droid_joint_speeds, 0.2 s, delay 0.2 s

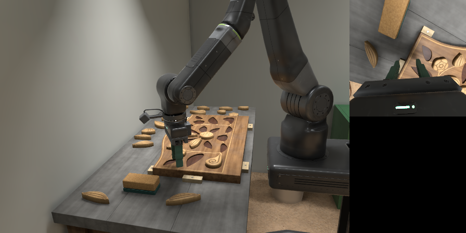R joints -40 36 97 -1 47 11, 443 229 867, 0 -1 -100, 49 -87 1, 45. Torso joints 412. Base. Camera 212 954 1259, 29 -90 -32, -96 -28 -7

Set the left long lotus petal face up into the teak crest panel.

[-0.40, 0.14, -0.21, 0.00, 0.07, 0.40, 0.60, 0.000, 0.000, 0.000, 0.00]
